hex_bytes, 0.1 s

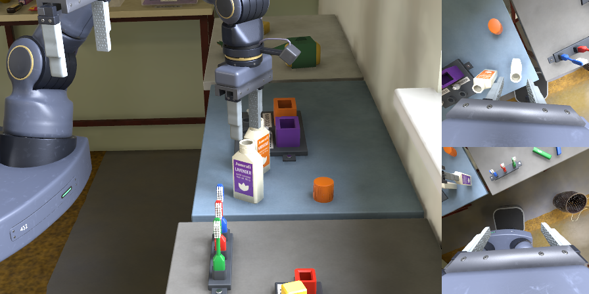R -208 284 946, 0 100 0, -36 0 -93, 110. L 24 482 1125, 0 100 0, -58 1 -82, 49. Camera 625, -2 42 91, 100 4 0

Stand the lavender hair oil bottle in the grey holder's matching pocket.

8008008008008008000008048078328008008008D7
